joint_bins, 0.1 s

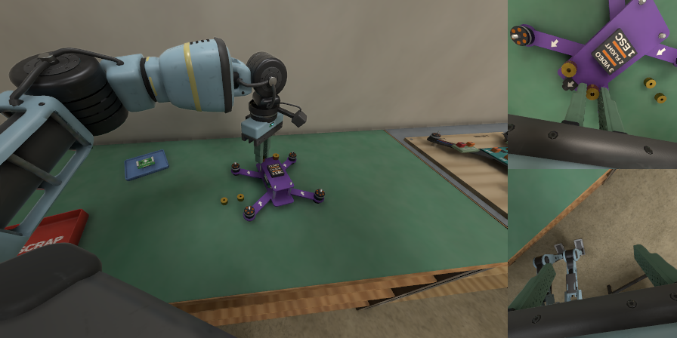R joints 27 122 30 122 128 -90 42, 365 -339 206, 0 0 -100, 0 -100 0, 110. L joints 137 25 -99 82 -76 89 127, 577 126 78, 0 0 -100, -94 33 0, 17. Torso joints 327. Base. Head 19 44. Camera 217 27 382, 69 24 -69, 33 -95 0

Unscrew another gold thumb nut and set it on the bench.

128 128 128 128 128 128 128 255 129 128 126 128 130 126 169 29 128 128 128 128 128 128
